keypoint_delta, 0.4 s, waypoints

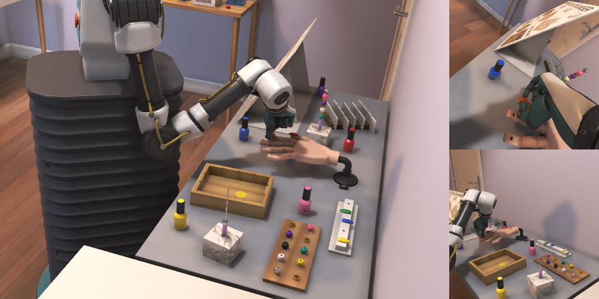R 184 700 1307, 1 100 3, 35 -3 94, 3, tips 18 34 106, 19 58 108, 7 45 64, -10 42 57, -22 41 52. Camera 761, 4 50 87, 100 -7 0

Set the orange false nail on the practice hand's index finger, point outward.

R500503500502499504499500495t500501499i500497498m500500501r500499500l501499501
